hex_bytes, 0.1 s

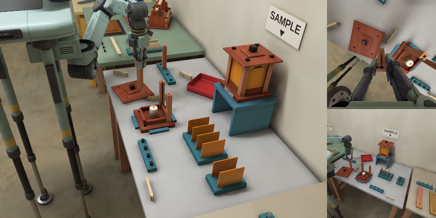R -100 648 1234, 0 100 1, 77 1 -64, 21. Base. Camera 859, 1 59 81, 100 -2 0

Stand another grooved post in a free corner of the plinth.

7219007FE7FF8048E8E89800800800
